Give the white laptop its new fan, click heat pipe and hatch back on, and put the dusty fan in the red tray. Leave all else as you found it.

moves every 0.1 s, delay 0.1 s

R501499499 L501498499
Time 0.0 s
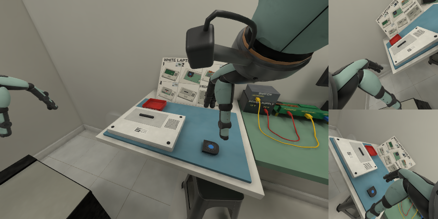C531 R526533300500600500508500600080t513490603i518589604m503589605e595502261 L424536308501600499491500400080t513510603i518411604m503410605e373529245

R501495498 L500495498e500499502
R501488497501500500500e499489495 L500489496501500500500e500491498
R500481495e499479490 L501481495e500483497
R501475495e498474489 L501475495501500500500e501479500
R501472497e498473490 L501471497e502478504
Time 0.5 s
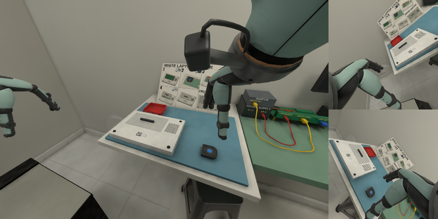C529 R526533303500600501508499600080t513490603i518589604m503589605e595503262 L425536310501600500491501400080t513510603i518411604m503410605e373531247

R501475499e498475491 L501474499e502478503
R501479500e498478493 L501479500e502479501
R501481500e499480494 L501481501e501480500
R501481500e499479494 L501481500e501480499
R501480499e498478494 L501479499e501479499
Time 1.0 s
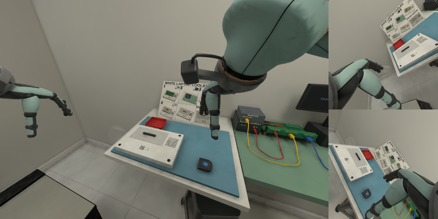C525 R527536313500600500508500600080t513490603i518589604m503589605e595504266 L425539320502600500490501400080t513510603i518411604m503410605e375534257

R501480499e498479494 L501479499e501478499
R501481500e498480495 L501481499e501479499
R502482501e498480495 L501482500e502480499
R501484501e498481496 L501483501500500500500e502480499
R501490501e499484498 L501489501e501481498
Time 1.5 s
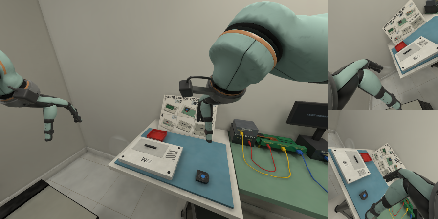C521 R528540322500600500508500600080t513490603i518589604m503589605e594506271 L426543329502600500490500400080t513510603i518411604m503410605e376537263

R501496501500500500500e499492500 L501496501e500490499
Re500499501 L501499500499500500500e501498502
hold
hold
hold
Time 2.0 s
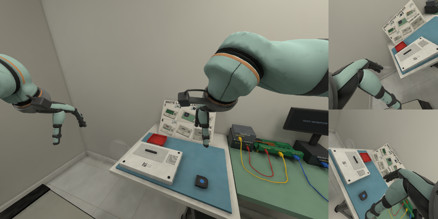C520 R528544325500600500508500600080t513490603i518589604m503589605e594507273 L426547333502600499490499400080t513510603i518411604m503410605e376536265

hold
B506502497
R501498498 B517505493
L501500503 B528508489
B539511485
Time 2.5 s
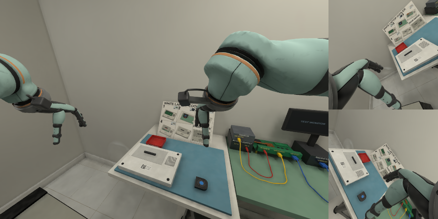C520 R528543326500600501508499600080t513490603i518589604m503589605e594507275 L426546333501600500490500400080t513510603i518411604m503410605e376537266

B548514481
B553515478
B556516477
B557516477
B556516477
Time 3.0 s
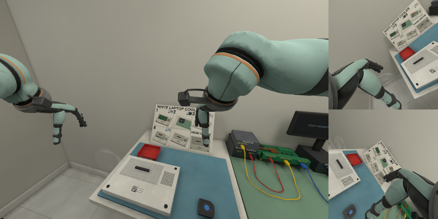C520 R528544325500600500508500600080t513490603i518589604m503589605e595507270 L427547333502600499490499400080t513510603i518411604m503410605e377536261

B552515479
B545513482
B536510486
B525507490
B513504494
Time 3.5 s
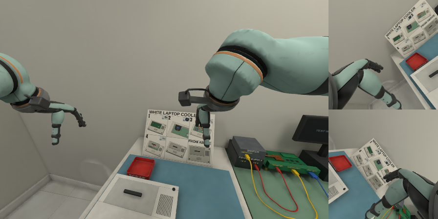C521 R528544324500600500508500600080t513490603i518589604m503589605e595506269 L427547331502600499490499400080t513510603i518411604m503410605e377536261

hold
hold
hold
hold
hold
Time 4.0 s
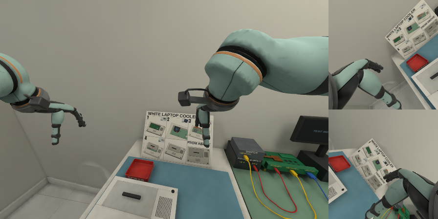C520 R528543325500600500508500600080t513490603i518589604m503589605e594507274 L426546332501600500490500400080t513510603i518411604m503410605e376536266

hold
hold
hold
R493507498t500502501i500498501m500497500 L500505498500505500500t500498501i500502501m500503500
R485517501500501500500t500508501i500492501m500492500 L499514500500510500500t500492501i500508501m500508500
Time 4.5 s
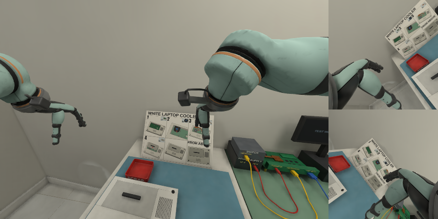C520 R527544325500600500508500600080t513490603i518589604m503589605e594507273 L426547332502600499489499401080t513510603i518411604m503411605e376536265

R477525503500502500500t500511501i500489501m500488500 L498521503500513500500t500489501i500511501m500512500
R472531504501502500500t500513500i500488500m500488500 L497524503500516500500t500487500i500512500m500512500
R469534503501502500500t500511500i500489500m500488500 L497525501500517500500t500489500i500511500m500512500
R469534503500502501500t500512500i500489500m500488500 L498525500501517500500t500488500i500511500m500512500
R468533502500502501500t500514500i500489500m500488500 L499525499501517500500t500486500i500511500m500512500
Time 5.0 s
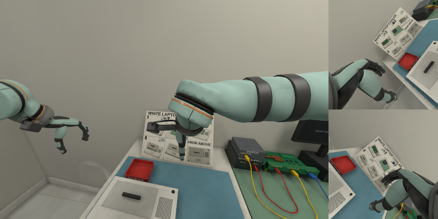C520 R512561327501600500512500599053t513506605i518572606m503572605e583510282 L425561334501600498462499408053t513494605i518428606m503428605e373539259

R468533502501502501500t500512500i500489500m500488500 L498525499500517500500t500488500i500511500m500512500
R468533503501502500500t500501500i500499500m500499500 L498524500500517500500t500490500i500511500m500511500
R469534503501502500500t501508499i500494499m500497499 L497524501500517500500t500497500i500506500m500505500
R469536503501502501500t500503500i500496500m500496500 L497525501500517500500t500497500i500504500m500504500
R468536502501502501500t500504500 L497525500500517500500i500503499m500501499
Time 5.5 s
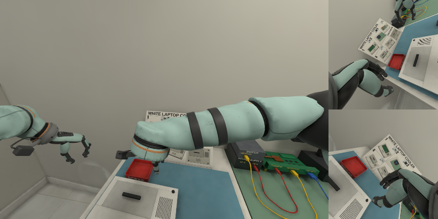C520 R494581329501600501516499599029t513519604i518560605m503562605e564518292 L423576335500600499433499425025t513480605i518443606m504443605e372542256

R470535502501503501500t500505499i500496499m500498500 L497525500501517500500t500492498i500507498m500504499
R472535501501503501500t500501500i500499500m500499500e467530509 L497526500501517500500t500499500i500501500m500501500
R473534502 L498526499500517500500t500494499i500503500m500502500
R473532503501501501500 L500525500500517500500t500501501i500497501m500499501
R476530503 L501519502500514501500
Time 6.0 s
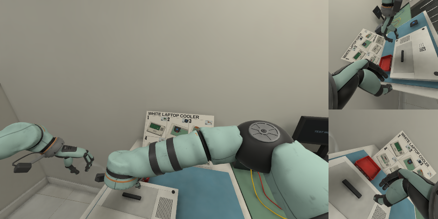C520 R477602331500600501521499598023t513522604i518558605m504558605e544533297 L422591336501600499413500451015t513475604i518447605m504446605e371550259

R479528502 L501513502500510501500m500499500
R484523501 L501506500500506500500
R488518500 L501500497t500501500
R495509499 L501498497
R500502499501500500500
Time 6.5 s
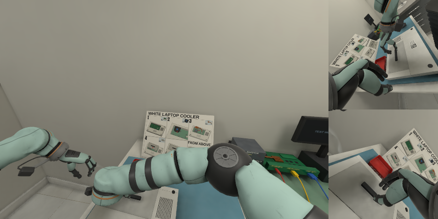C520 R467615332500600501521499598023t513522604i518558605m504558605e532545296 L422597337500600499407500464019t513477605i518445605m504445605e372557263

hold
hold
hold
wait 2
R502497498 L502497498
R502496498 L502497497
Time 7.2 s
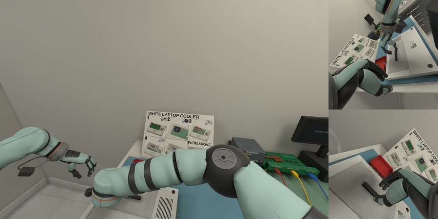C520 R467616332500600502521498598023t513522604i518558605m504558605e531546296 L422597337500600499407500463020t513477605i518445605m504445605e372557263

hold
hold
R500505500 L501498499
R500511502
R500511501500501500500
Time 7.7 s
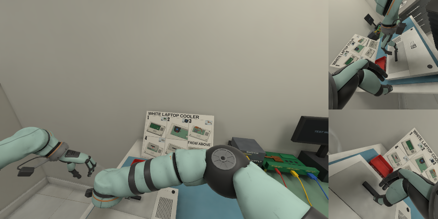C520 R467617332500600502521498598023t513522604i518558605m504558605e531546296 L422597337500600499407500463020t513477605i518445605m504445605e372556263

R501509499
R501507499
R501506499
R501503499
R501500498
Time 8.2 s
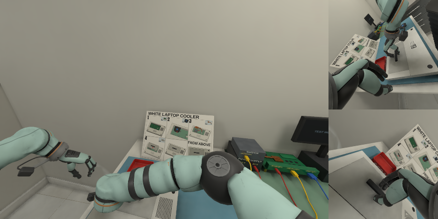C520 R467622333500600502522498598023t513522604i518558605m504558605e530550296 L422596337500600499407500463020t513477605i518445605m504445605e372556263

Rt500499500
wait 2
Rt500504500i500494500m500495500
hold
Ri500494500m500495500
Rt500504500i500494500m500495500
Rt500504500i500499500m500495500
